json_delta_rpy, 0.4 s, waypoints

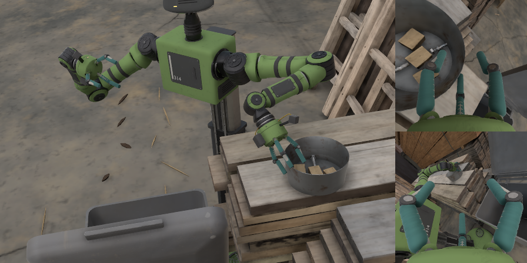R 408 -90 1348, 4 99 -12, 100 -4 -1, 102. L 333 577 1175, 29 75 -59, 73 23 64, 66. Camera 1444 1189 2194, -62 -55 -57, -60 79 -10

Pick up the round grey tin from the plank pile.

{"right": {"position": {"x": 0.0, "y": -0.2, "z": -0.1}}, "left": {"position": {"x": 2.0, "y": 2.8, "z": -34.6}, "rotation": {"roll": -0.1, "pitch": 0.1, "yaw": -0.3}}}
